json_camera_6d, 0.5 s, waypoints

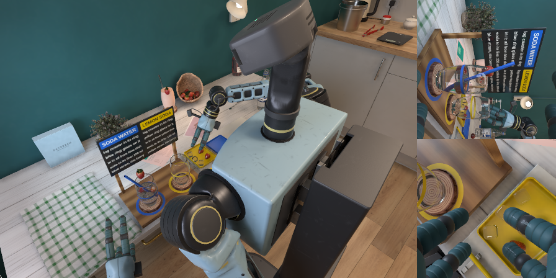R -45 17 1059, -37 83 42, 7 -42 90, 30, tips 18 -23 131, 19 23 131, -19 23 131, -19 -23 131. L -245 273 703, -28 -56 77, -1 -81 -59, 112, tips 19 66 131, 19 -66 131, -19 -66 131, -19 66 131. Base. Camera 823, -4 -76 -65
{"right": {"position": [-0.045, 0.017, 1.059], "rotation": [-0.926, -0.366, -0.095, 0.074, -0.420, 0.904], "gripper": 0.030, "thumb": [0.018, -0.023, 0.131], "index": [0.019, 0.023, 0.131], "middle": [-0.019, 0.023, 0.131], "ring": [-0.019, -0.023, 0.131]}, "left": {"position": [-0.245, 0.273, 0.703], "rotation": [-0.959, 0.175, -0.224, -0.009, -0.807, -0.591], "gripper": 0.112, "thumb": [0.019, 0.066, 0.131], "index": [0.019, -0.066, 0.131], "middle": [-0.019, -0.066, 0.131], "ring": [-0.019, 0.066, 0.131]}, "base": [0.000, 0.000, 0.000]}

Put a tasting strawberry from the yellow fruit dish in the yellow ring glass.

{"right": {"position": [-0.046, 0.004, 1.105], "rotation": [-0.720, -0.153, -0.677, -0.527, -0.513, 0.677], "gripper": 0.030, "thumb": [0.018, -0.023, 0.132], "index": [0.019, 0.023, 0.132], "middle": [-0.019, 0.024, 0.132], "ring": [-0.019, -0.023, 0.131]}, "left": {"position": [-0.245, 0.273, 0.703], "rotation": [-0.959, 0.174, -0.225, -0.008, -0.807, -0.591], "gripper": 0.112, "thumb": [0.019, 0.066, 0.131], "index": [0.019, -0.066, 0.131], "middle": [-0.019, -0.066, 0.131], "ring": [-0.019, 0.066, 0.131]}, "base": [0.000, 0.000, 0.000]}
